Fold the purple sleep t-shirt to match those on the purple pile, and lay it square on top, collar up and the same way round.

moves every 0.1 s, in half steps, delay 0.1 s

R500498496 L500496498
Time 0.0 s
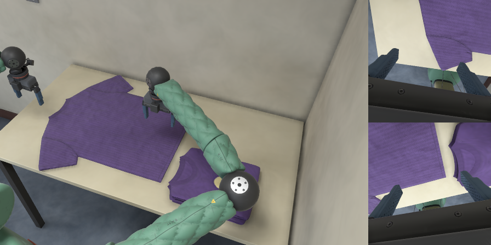C544 R484737494500600500592500461110e548702386 L341739525500600500592500461110e228703470

R500496496500502500500
R500496494500508500500 L502496496
R500494492500514500500
R500492488500518500500
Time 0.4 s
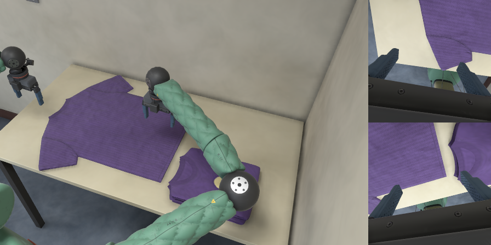C544 R483737493500600500590500457110e548701386 L341739525500600500592500461110e228703470

R498490486500522500500
R498490484500528500500
R498488484500532500500
R496486482502536500500
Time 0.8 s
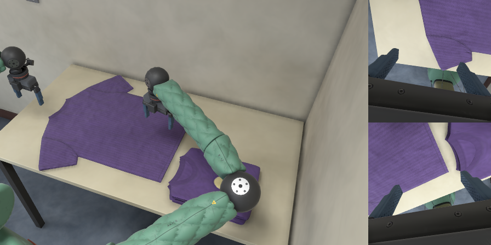C544 R483735491500600500581499442110e548700385 L341739525500600500592500461110e228703470

R496486480502536500500e498490496
R496488480500536500500e498488496
R496486480500536502500e498490498
R498486482500538502500e498492498
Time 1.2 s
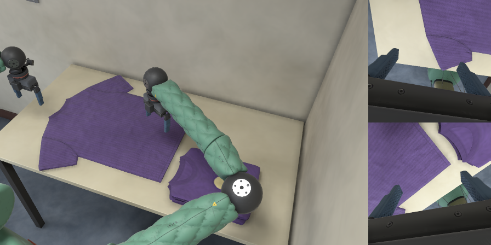C544 R482733488500600500563500422110e548698382 L341739525500600500592500461110e228703470

R498488482500538500500
R496488480500536500500
R496486480500536500500
R496486480500536500500
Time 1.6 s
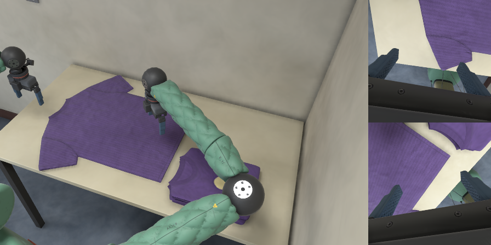C544 R481731484500600500540500408110e549695379 L341739525500600500592500461110e228703470

R496486480500538500500
R496486480500538500500e498488496
R498488482500536500500e498486494
R498488482500536500500
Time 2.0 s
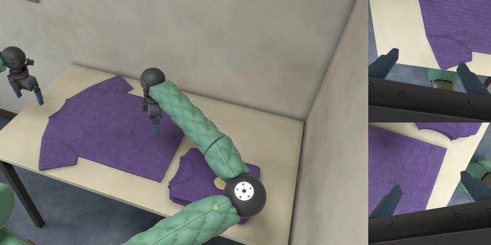C544 R480728481500600500513500401110e549693376 L341739525500600500592500461110e228703470

R496488480500536500500
R496486480500536500500
R498486480500536500500
R498488482500534502500
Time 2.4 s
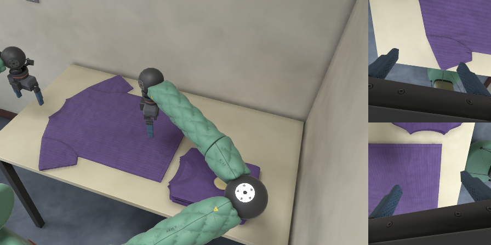C544 R479726477500600500486500401110e549690374 L341739525500600500592500461110e228703470

R496488484500530502500
R498490486500524500500e496490498
R498492488500518498500
R500494490500514500500
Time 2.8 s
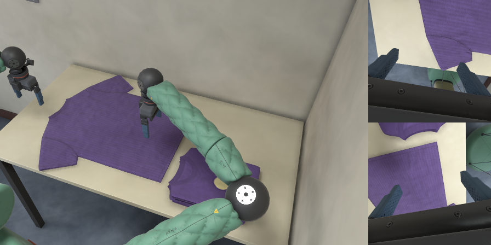C544 R479725474500600500466500406110e549688371 L341739525500600500592500461110e228703470

R500494494
R502496496502504500500
hold
R500498498500500500500
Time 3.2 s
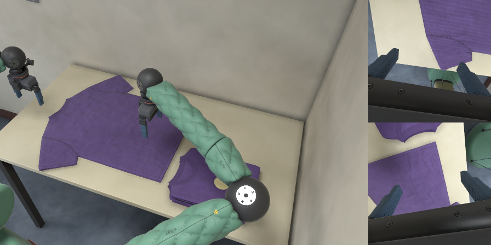C544 R478724474500600500461500408110e549687370 L341739525500600500592500461110e228703470

R500498498
R500504496500498500500 L502502492
R502512494500494500500 L506508482
R504526490500488500500 L512518466
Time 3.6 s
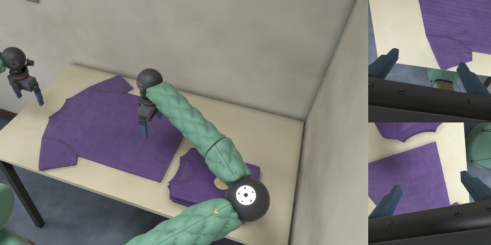C544 R478725474500600500462500408110e549687370 L341740524500600500592500461110e228704470

R504538488500484500500 L518528452500498500500
R504550488500480500500 L522536440
R504552488500478502500e510528502 L522538438500498500500
R502554488500478502500 L522538436500498500500
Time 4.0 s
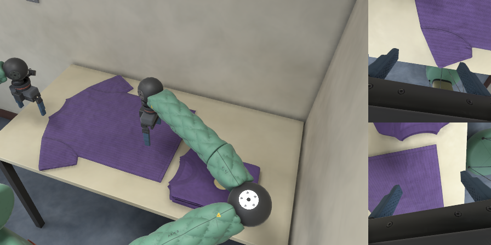C544 R479734472500600500474500404110e551692369 L344747514500600500592500462110e227706470

R502554486500478500500 L522538436500496500500e506500506
R504554486500478500500 L522540436
R504554486500478500500 L522540436500498500500
R504556488500478500500 L522540436
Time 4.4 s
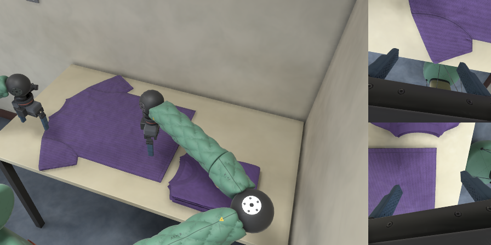C544 R479746470500600500490500401110e554698368 L349756501500600500593500464110e227706470

R504556488500478500500e508528502 L522540436500498500500
R504554488500478500500 L522538436
R502548488502478500500 L520536440500498500500
R502542488500482500500 L518530450
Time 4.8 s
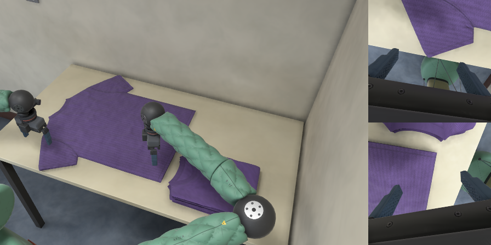C544 R480758468500600499506499400110e556703367 L353764488499600501594501465110e228708472

R504530492500488500500 L514522462498498498500e516494512
R502516494500492500500 L508510476e512494508
R500504496
L500500496500500500500
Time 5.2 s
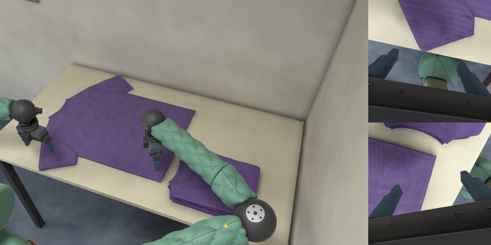C544 R480764466500600500515500401110e557707366 L356769481500600500594500466110e230707473

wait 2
R500498498 L500496498
hold
R500496496 L500494496
L500494496
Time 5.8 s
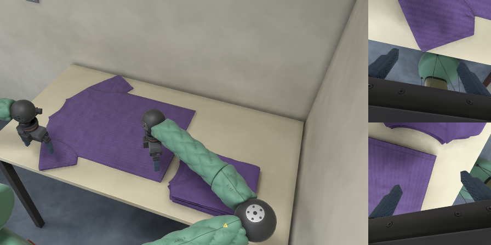C544 R480764466500600500515500401110e557707366 L356769481500600500594500466110e230707473

R500496496 L500494496
hold
hold
R500502498500496500460 L500502498500500500460
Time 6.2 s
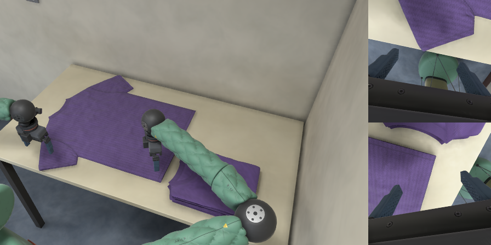C544 R480764466500600500515500401110e557707366 L356769481500600500594500466110e230707473

R500508498500490500460 L500508498500500500460
R498518498500482502460 L500514498500500500460
R498524498500476502460 L500518498500500500465
R498530498500470500475e500516512 L500524498
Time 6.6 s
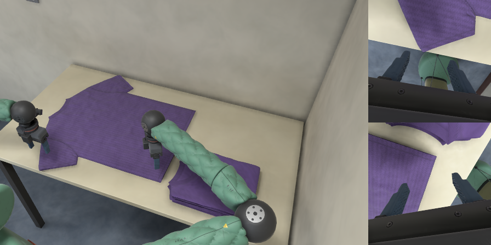C544 R480766466500600500522500402071e557709366 L356771481500600500594500466070e230708474

R498532498502466500500e498512512 L500528498
R496532498502464500500e500518512 L500528500
R496534498500464500500 L500528500
R496536498500464500500 L500528498
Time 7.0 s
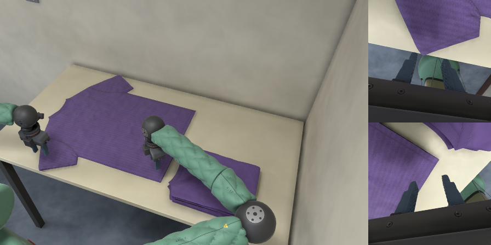C544 R479773466500600500544500410046e558711367 L356777481500600500594500466045e230710474

R498534500500466500500 L498528498
R498534498500464500500 L498528498
R496534498502464500500 L500530500
R496534498502466500500 L500528498
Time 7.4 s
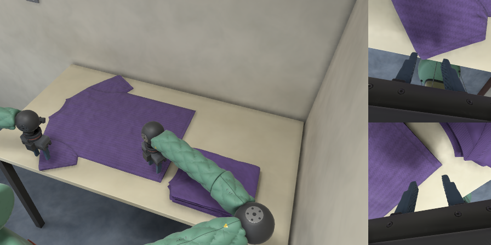C544 R479781466500600499566500425046e558716369 L355783481500600500594500466045e230713475

R498534498500466500500e500516510 L500528498
R498534498500464500500e498514514 L500528498e512504510
R496534498500464500500e498518514 L500528498
R496532498500468500500e498518514 L500524500
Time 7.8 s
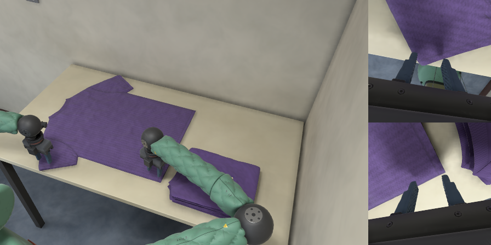C544 R478789466500600500583500445046e558719370 L355790482500600500594500466045e231715476

R498528498500472500500 L498524498
R498516500500480500500 L500516498
R500510498500486500500 L500510498
R500506498
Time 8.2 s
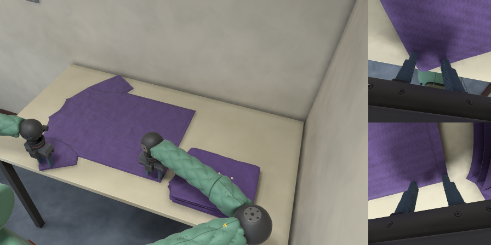C544 R478795467500600500593500463046e558722371 L355795482500600500594500466045e231717477

hold
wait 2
R500498498 L500498498
R500500498 L500500498
R500502498 L500502498
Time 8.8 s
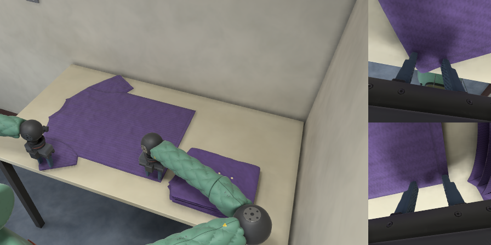C544 R477796467500600500594500466046e558723371 L355796482500600500594500466045e231717477

R500504498 L500502498
R500504498 L500502498
R500504498 L502502498
R500502498 L502502498
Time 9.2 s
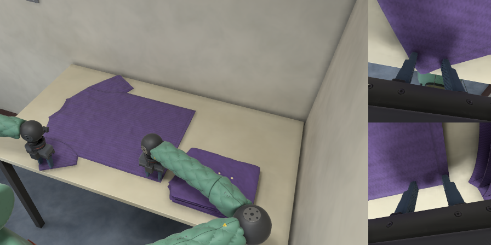C544 R477797466500600499594500465046e558723371 L355797482500600500594500466045e232717477

R500502498 L500502498
R500502498 L500502498
R500504498 L500502498
R500504498 L500504498
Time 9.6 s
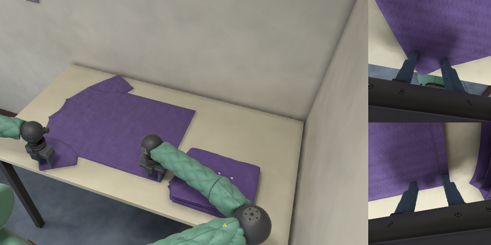C544 R477798467500600500594500465046e558724372 L355798482500600500594500466045e232718478

R500504498
hold
R500504498500500502500
hold
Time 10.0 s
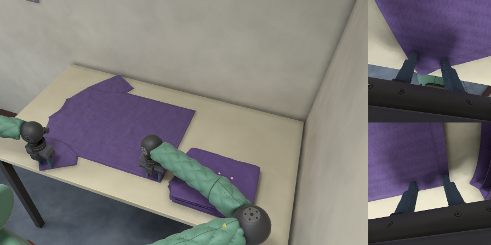C544 R477798467500600500594500466046e558724372 L355798482500600500594500466045e232718478

hold
R500504498500500500497 L500502498500500502497
hold
R500502498
R500502498500500502497 L498502498502500500497
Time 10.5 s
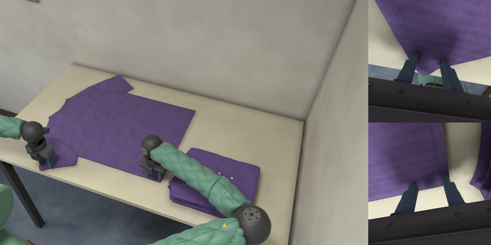C544 R477798467500600500594500465043e558724372 L355798482500600500594500466043e232718478

hold
R500502496500500502497 L500502498500500500497
L500502498
R500502498500500500497 L500502498500500502497
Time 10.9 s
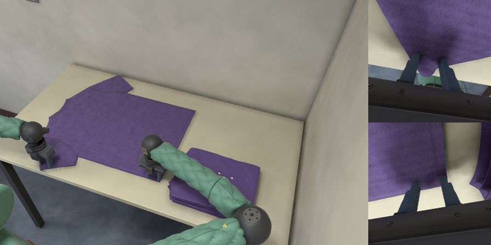C544 R477798467500600500594500465038e558724371 L355798482500600500594500466037e232718478

hold
R500504498500500500497 L498502498500500500497
hold
R500502496500500502497 L498502498500500500497
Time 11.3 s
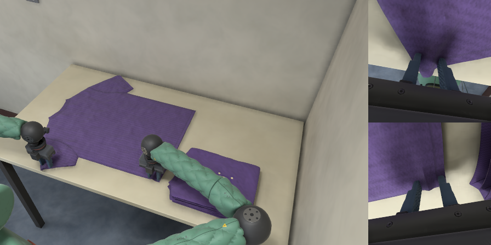C544 R478798467500600500594500465033e558724372 L355798482500600500594500466032e232718478

L500502498
R500502498500500500497 L500502498500500502497
hold
R500504498500500502497 L500502498500500500497
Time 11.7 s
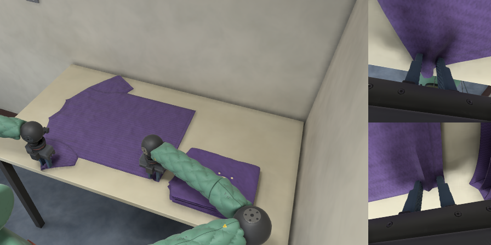C544 R478798467500600500594500465027e558724371 L355798482500600500594500466026e232718478

hold
R500502496500500500497 L498502498500500502497
hold
R498504498500500500497 L500504498500500500497
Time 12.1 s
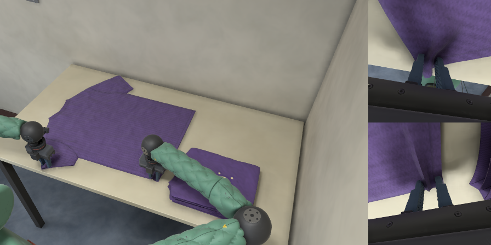C544 R478798467500600500594500465022e558724371 L355798482500600500594500466021e232718478

hold
R500502496500500502497 L498502498502500500497
hold
R500502498500500500497 L500502498500500502497
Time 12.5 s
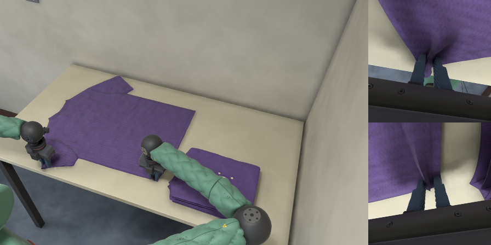C544 R477798467500600500594500465017e558724371 L355798482501600500594500466016e232718478

R500504498
R500504498498500500497 L498502498500500502497
hold
R500502498500500502497 L500504498500498500497
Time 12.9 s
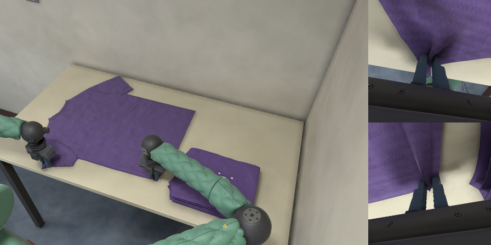C544 R478798467500600500594500465013e558724371 L355798482500600500594500466011e232718478

hold
R500504496500500500497 L498502498500500500497
hold
hold
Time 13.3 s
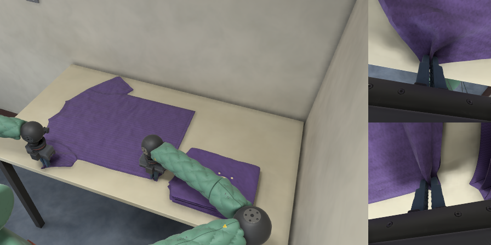C544 R478798467500600500594500465008e558724371 L355798482500600500594500466004e232718478

R498502498
R494502500 L500504496
R490502500 L500504496500500502507
R490504500
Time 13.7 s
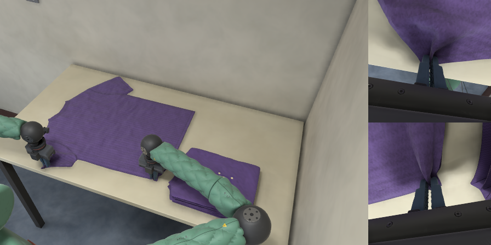C544 R477798467500600500594500466007e558724372 L355798482500600500594500466004e232718478

R492504500500500502497 L498502498
R492502500
R490502500
R490504502
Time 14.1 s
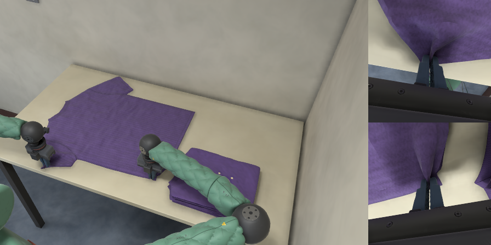C544 R475798467500600500594501465005e558725373 L355798482500600500594500466004e232718478

R492504500 L500504498
hold
R496502498500498500507
R498504498 L500502498
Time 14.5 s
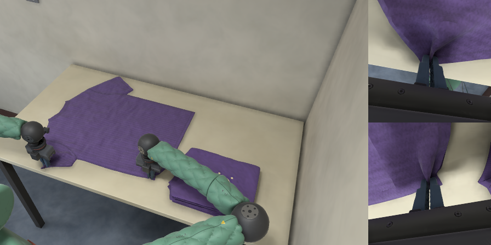C544 R474798468500600500594500465005e557725374 L355798482500600500594500466004e232718478

hold
hold
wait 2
R500500498498500500490 L500498498500500500490
R500498498496500500500 L500490500498500500500
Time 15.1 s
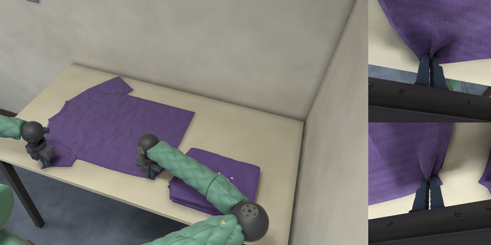C544 R474798468500600500594500466005e557724375 L355798482500600500594500466004e232718478

R500494500496500502500 L500482500
R500490500496500502500 L502474502496500500500
R502486500496500502500 L504468504496500502500
R502484500494500502500 L504464508496500502500
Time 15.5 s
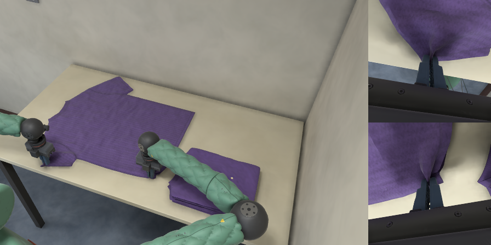C544 R474797468499600497594500466004e557724376 L356795483500600498594500466003e232717477

R504482504492500504500 L504460510494500502500
R502480506490500504500 L506456516492500502500
R504478508488500504500 L508452522490500504500e524476514
R506476510486500504500 L512446526488500506500e528470518
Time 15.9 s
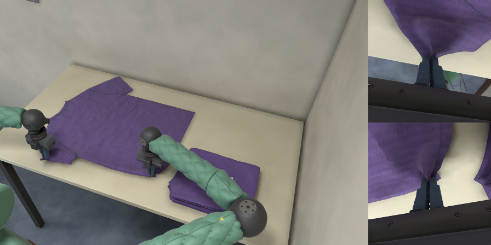C544 R474794470497600491594500466004e556723377 L356786486498600493594500466003e233715478

R506476512484500506500 L514446532488500506500e532474520
R506476514482500506500 L514448536488500504500e534478520
R506478514482500506500 L514452538486500504500
R506478516482500508500 L516452542486500506500
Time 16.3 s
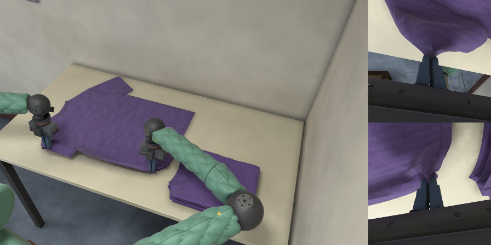C544 R476789473492597479594500466004e554722382 L359776493495599484594500466003e238709480

R508480518482500508500 L518458546486500506500
R508482518482500506500 L520462548486500506500
R508482520480500506500 L520466552486500506500
R508484520480500506500e476502544 L518468552486500506500e554484530
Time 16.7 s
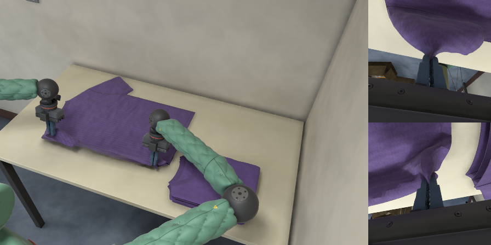C544 R477786477487593465594500466004e551721388 L363768504490596473594500466003e245705485

R508486522480500508500e476502544 L520472554486500506500e560486532
R510486522482500508500 L522476556486500506500e564490534
R510490522482500506500 L522484558486500506500e562498534
R510492522482498506500 L522488558486500504500e566500534
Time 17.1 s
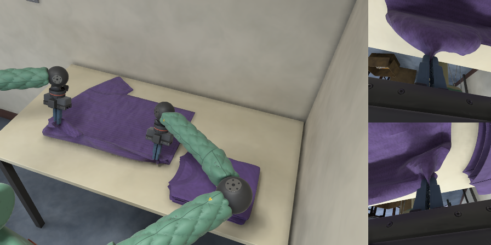C544 R479783482482586453594500465004e547721395 L367763516486592462594500466003e255702490

R510494522482500506500 L522492560486502504500
R508496522484500506500e470500546 L522496558488502504500
R508496522484500506500e464480548 L522500556490500506500
R508496522486500504500e462476548 L520506556490500506500
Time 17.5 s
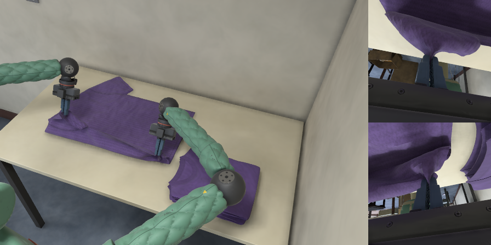C544 R481782487479578442594500466004e543722402 L372762529483587453594499466003e267702496

R510500522488500504500e464488546 L520512554490500504500
R510504520490498504500e466498544 L520516554492500502500
R508506520492500504500e470508540 L520522550494500502500
R508506518494500502500 L520524548496500502500
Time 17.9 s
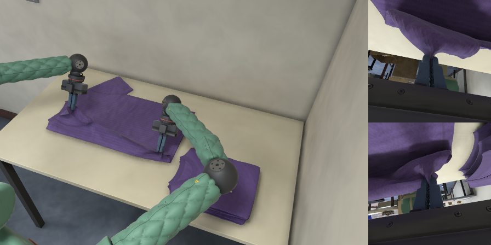C544 R483783492476572435594500466004e537716410 L376765541481583447594500466003e279704501

R508508518e474514536 L518528546
R508510516e474508534 L516532544
R506510514e474502532 L514536540
R504512512e474502530 L516538536
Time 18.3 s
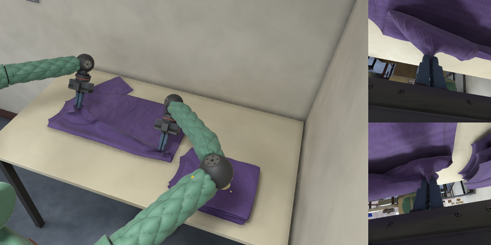C544 R484786497476570433594500466004e533716414 L380772551481582446594500466003e288708504

R506512512e476510530 L514542532
R506516510 L512542528
R504516508 L508540522
R504514506 L508540518
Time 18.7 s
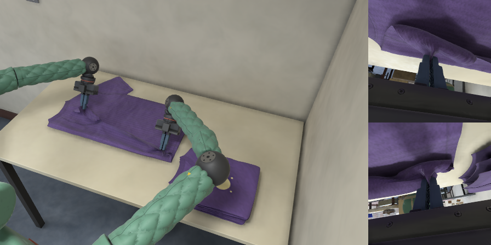C544 R485789500476571433594500466004e531716417 L383782558481582446594500466003e296713507

R502510504 L506534514e540528510
R502510502 L504532508e538526510
R502510500 L502524506e534524508
R502508500 L502522502
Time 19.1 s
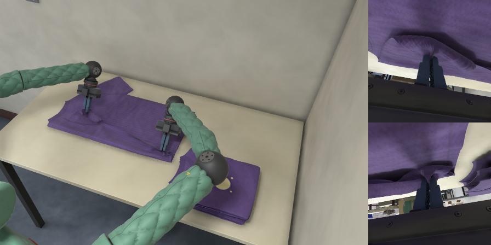C544 R486792501476571433594500466004e530718418 L384789561481582446594500466003e300717508

R500506500 L502516502
R500504498 L502512500
hold
hold
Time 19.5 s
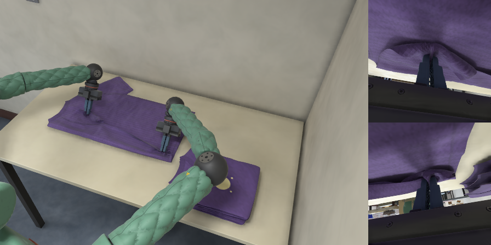C544 R486794501476571433594500466004e530719419 L384793562481582446594500466003e301720509

hold
hold
R500494496 L498488494
R500492494 L496478490
R498486492 L494464482
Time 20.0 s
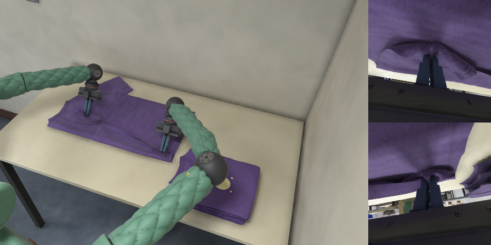C544 R486793501476571433594500466004e530719418 L384793562481582446594500466003e301720509

R496482488 L492454474
R494478482 L488444464e490480496
R494478478 L484438454e480474492
R492476476 L482436444e472476490
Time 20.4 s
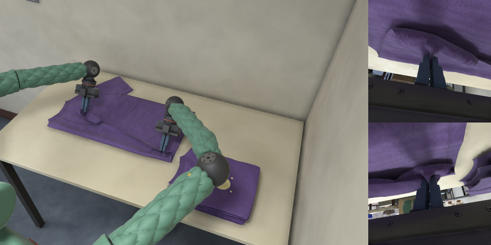C544 R485791499476571433594500466004e531717416 L382784557481582446594500466003e295715507

R492476472 L478438438e468480490
R490478470 L478442432e464482488
R490482468 L476448428e462484486
R490484466 L474452424e458488484
